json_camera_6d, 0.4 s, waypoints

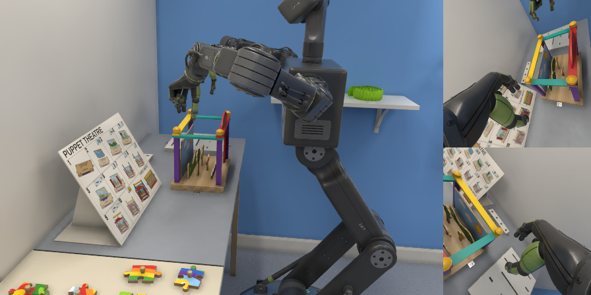R -77 -236 1670, -8 95 29, -94 2 -33, 60, tips 15 9 125, 24 84 125, 6 84 125, -10 40 66, -22 39 59. L -107 -111 1245, -8 92 39, 55 37 -75, 60, tips 15 -9 124, 24 -85 125, 7 -84 125, -10 -41 66, -21 -39 59. Base. Camera 1413, 2 -95 -32
{"right": {"position": [-0.077, -0.236, 1.670], "rotation": [0.318, 0.296, -0.901, -0.945, 0.017, -0.328], "gripper": 0.060, "thumb": [0.015, 0.009, 0.125], "index": [0.024, 0.084, 0.125], "middle": [0.006, 0.084, 0.125], "ring": [-0.010, 0.040, 0.066], "little": [-0.022, 0.039, 0.059]}, "left": {"position": [-0.107, -0.111, 1.245], "rotation": [0.834, -0.158, 0.529, 0.547, 0.367, -0.752], "gripper": 0.060, "thumb": [0.015, -0.009, 0.124], "index": [0.024, -0.085, 0.125], "middle": [0.007, -0.084, 0.125], "ring": [-0.010, -0.041, 0.066], "little": [-0.021, -0.039, 0.059]}, "base": [0.000, 0.000, 0.000]}

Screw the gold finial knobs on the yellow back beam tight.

{"right": {"position": [-0.062, -0.254, 1.687], "rotation": [0.592, 0.265, -0.761, -0.801, 0.088, -0.592], "gripper": 0.060, "thumb": [0.015, 0.009, 0.124], "index": [0.023, 0.084, 0.125], "middle": [0.006, 0.084, 0.125], "ring": [-0.010, 0.040, 0.066], "little": [-0.021, 0.039, 0.059]}, "left": {"position": [-0.107, -0.111, 1.246], "rotation": [0.833, -0.159, 0.530, 0.548, 0.367, -0.752], "gripper": 0.060, "thumb": [0.014, -0.009, 0.124], "index": [0.023, -0.085, 0.126], "middle": [0.007, -0.084, 0.125], "ring": [-0.010, -0.041, 0.066], "little": [-0.021, -0.039, 0.059]}, "base": [0.000, 0.000, 0.000]}
